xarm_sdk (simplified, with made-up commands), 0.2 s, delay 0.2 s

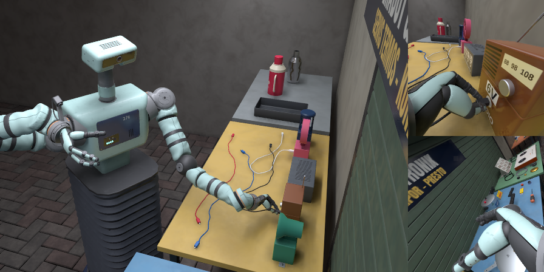R 456 -254 530, 63 77 -12, 72 -63 -28, 81, tips 13 -10 103, 18 89 104, 3 90 105. L 611 388 43, 64 44 -63, 56 -83 0, 2, tips 12 -29 104, 14 -48 106, 6 -38 53. Base. Camera 1264 -603 1033, -65 58 -49, 67 75 1
right.set_servo_cartesian([455.7, -254.0, 529.8, -113.4, -72.6, -16.8])
right.set_gripper_position(850)
right.move_thumb(12.6, -10.3, 103.3)
right.move_index(17.8, 89.0, 104.3)
right.move_middle(3.4, 89.6, 105.3)
left.set_servo_cartesian([610.6, 387.9, 42.6, -180.0, -51.0, 34.3])
left.set_gripper_position(17)
left.move_thumb(11.8, -28.5, 104.1)
left.move_index(13.7, -47.9, 105.7)
left.move_middle(5.7, -37.7, 52.9)
base.move(0.0, 0.0, 0.0)

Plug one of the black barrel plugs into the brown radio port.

right.set_servo_cartesian([455.3, -254.1, 529.9, -113.5, -72.6, -16.8])
left.set_servo_cartesian([609.8, 388.0, 43.9, -180.0, -50.9, 34.3])
left.set_gripper_position(31)
left.move_thumb(12.0, -27.0, 104.3)
left.move_index(13.3, -48.9, 105.7)
left.move_middle(5.7, -37.7, 52.8)
base.move(-0.3, 0.0, 0.0)
